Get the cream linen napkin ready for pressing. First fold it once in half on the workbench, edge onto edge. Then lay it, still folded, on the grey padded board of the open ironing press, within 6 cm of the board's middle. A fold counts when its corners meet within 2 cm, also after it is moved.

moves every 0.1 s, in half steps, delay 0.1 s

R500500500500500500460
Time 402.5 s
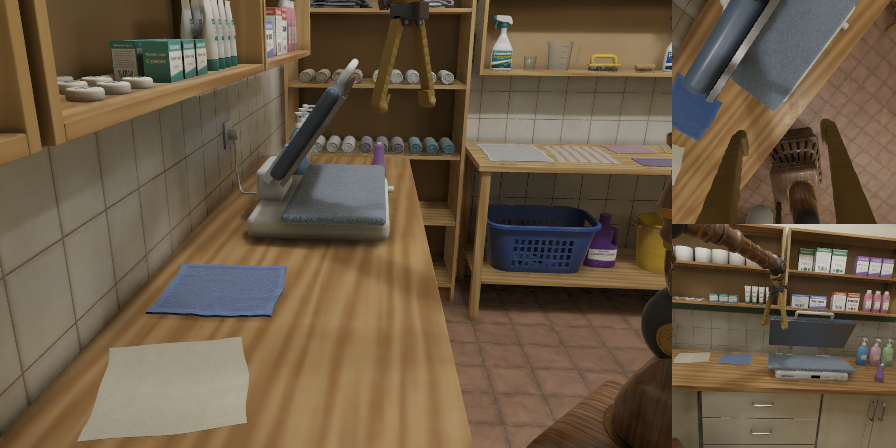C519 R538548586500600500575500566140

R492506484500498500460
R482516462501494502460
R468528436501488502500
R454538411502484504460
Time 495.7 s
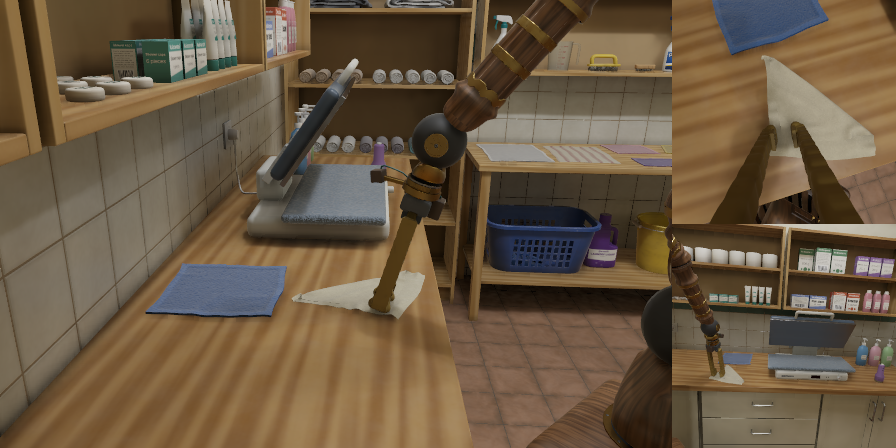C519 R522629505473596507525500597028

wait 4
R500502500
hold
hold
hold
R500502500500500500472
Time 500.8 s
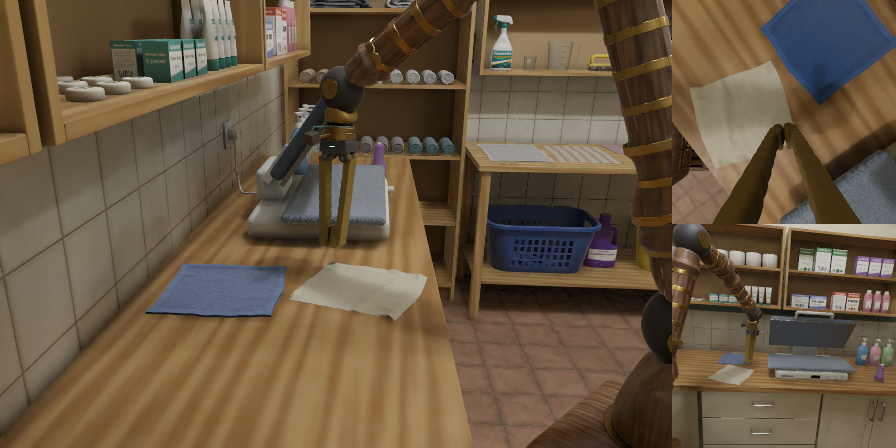C519 R497617550495599490415501552000

R483542517504484500500
R486538513503486501500
R493520508
hold
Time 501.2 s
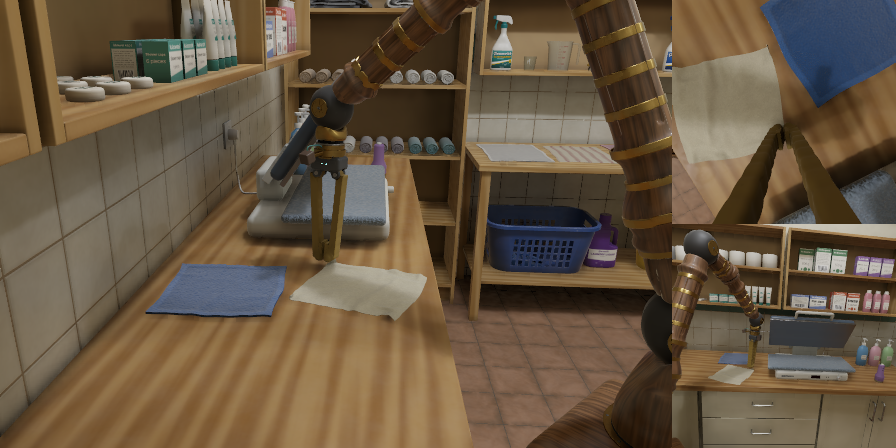C519 R493628554497600491409500541000

R500498500
hold
R502496499
R512476497498500501500
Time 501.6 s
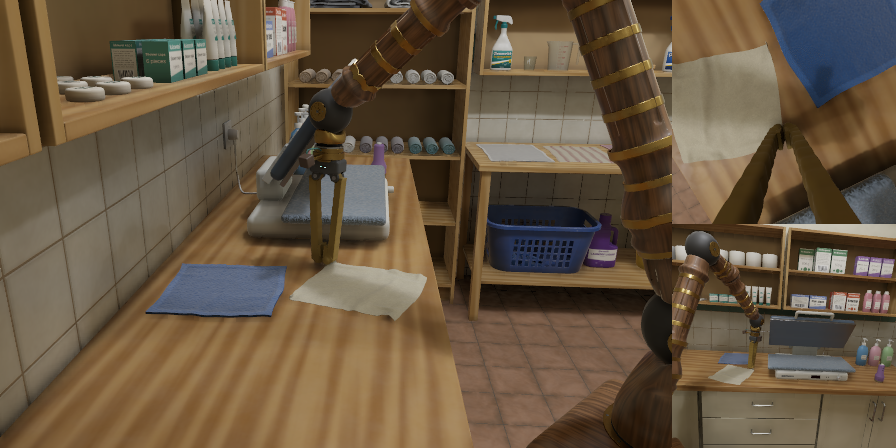C519 R493628554496600492409500541000

R524454491496502502500
R536438488495502503500
R545432483493502503500
R553432482490502502500
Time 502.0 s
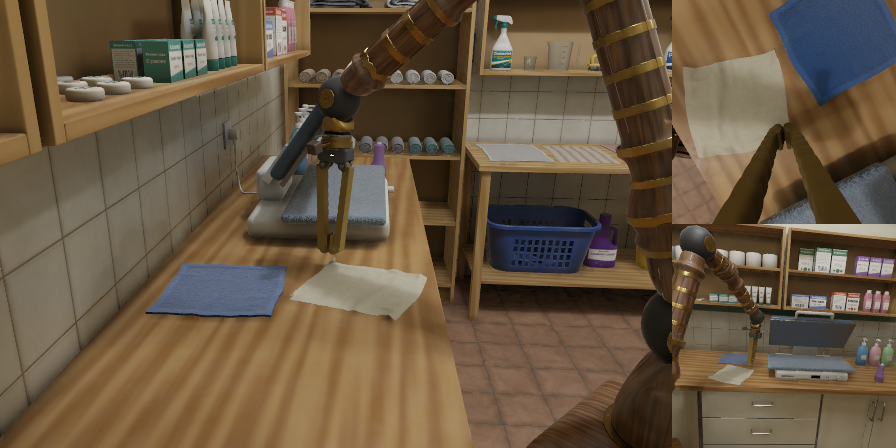C519 R499618552494599489409499542000

R559438479490502502500
R564444477490500502500
R568450475490500502500
R571462473490500502500
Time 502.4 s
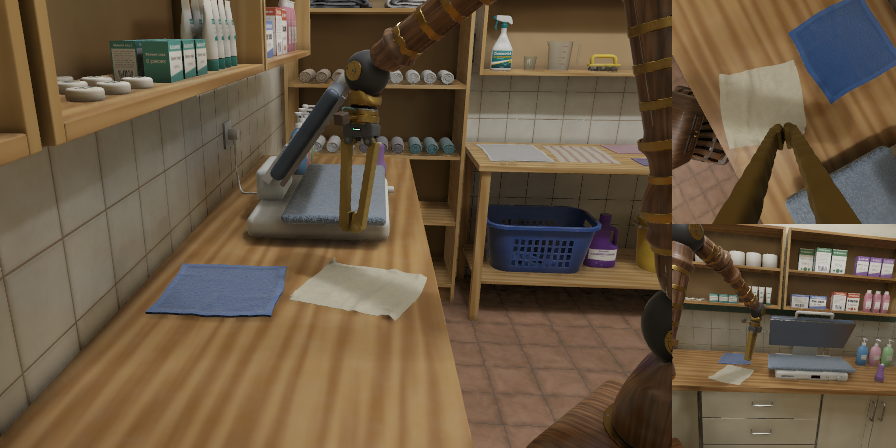C519 R512605548491598482410499543000

R574476470490500502500
R574496470492500502500
R572516471494500501500
R569532477
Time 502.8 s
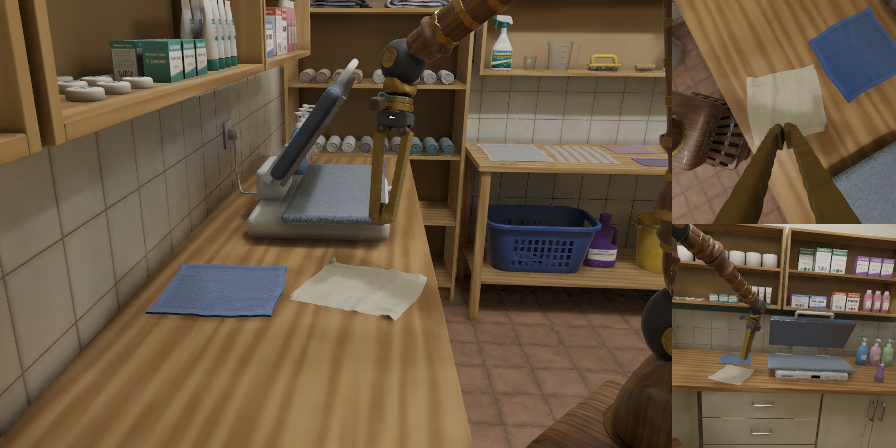C519 R528601541488596476410499543000

R560540483497498499500
R550548488
R541552494
R534552497
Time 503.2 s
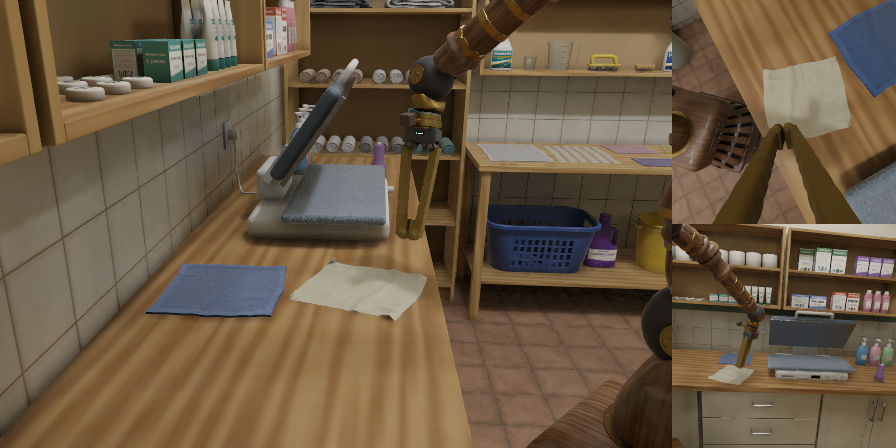C519 R540611538488596474409500542000

R529552500
R523550502
R519546502
R512542503502500499500
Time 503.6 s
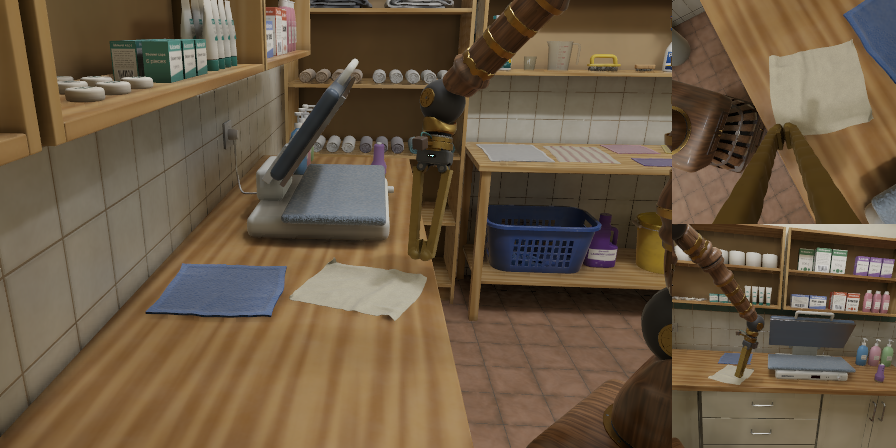C519 R546621538488596474409500542000

R511536504
R506520504
hold
hold
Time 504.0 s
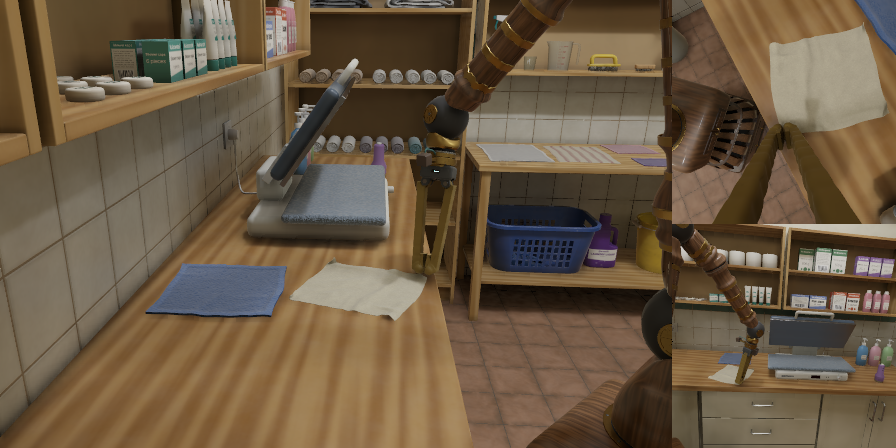C519 R548628539488596475409500542000

R494474501502500499530
R482450504
R452448516504500498500
R420460526505500497500
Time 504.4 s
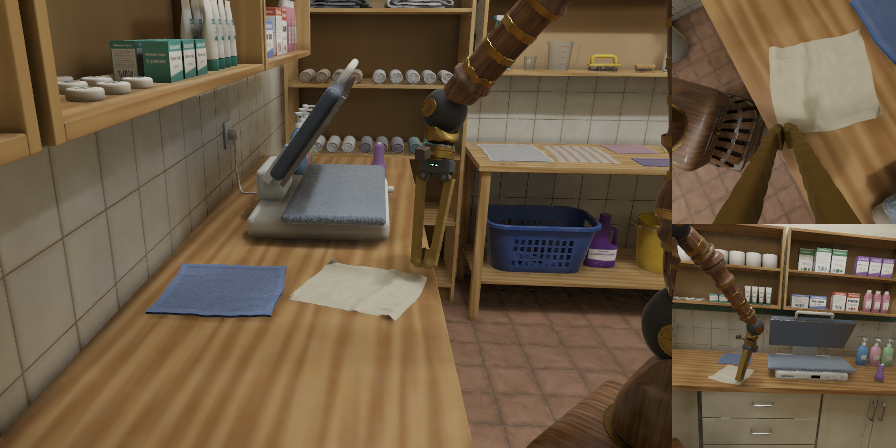C519 R546623539489596476409500542000

R400476531507498497500
R394488534507498497500
R394498534507500497500
R396504533508500498500
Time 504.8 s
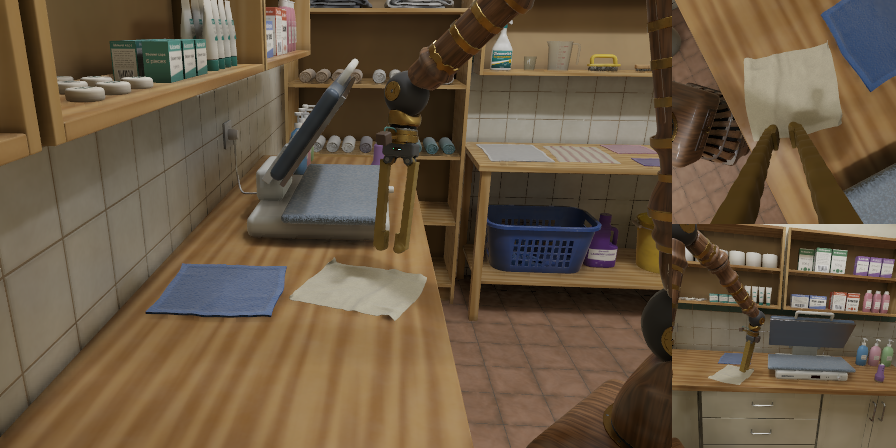C519 R523617546493598481409501541028

R402510530509500500500
R408512530509500500500
R423512525506500499500
R444510517504500500500
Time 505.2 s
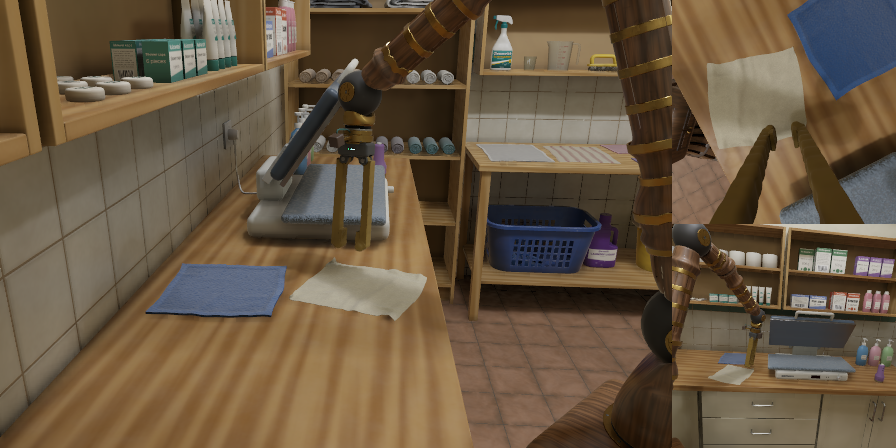C519 R503619552496599487409501541030

R471504509
R491500504
hold
hold
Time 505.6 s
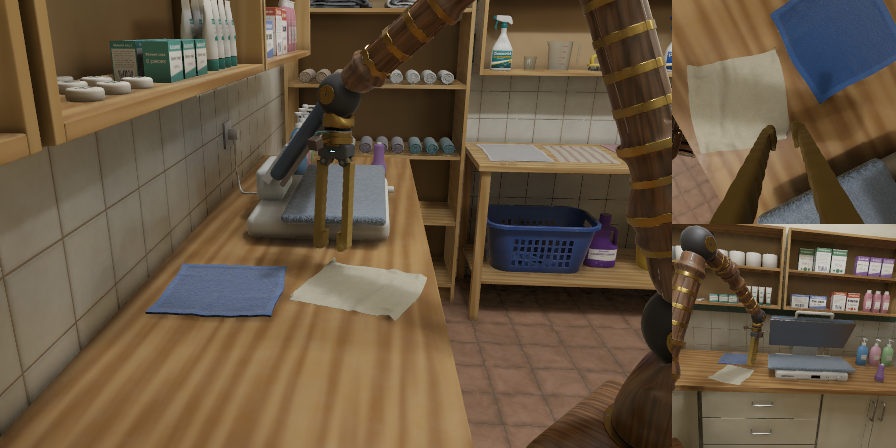C519 R497620554496599489409501541030

hold
hold
R502518499
R504534498
